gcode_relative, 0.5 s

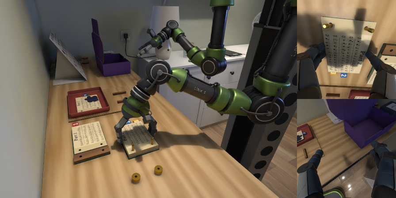R 417 -427 169, 78 -21 -59, -25 -97 1, 120, tips 0 -69 146, 12 68 147, -12 68 147. L 503 163 25, 1 -1 -100, 96 26 0, 96, tips 0 56 145, 12 -57 147, -12 -57 147. Base. Camera 543 636 423, -15 -87 -47, -99 16 2

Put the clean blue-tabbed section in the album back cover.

T1 G91 G1 X0.0 Y0.0 Z0.0 A0.0 B0.0 C0.0 S119.8
T2 G91 G1 X-0.3 Y0.4 Z0.3 A0.0 B0.0 C0.0 S112.3
T2 M100 (thumb) 0.0 28.0 -0.6
T2 M100 (index) 0.0 -24.4 -0.9
T2 M100 (middle) 0.0 -24.3 -0.9
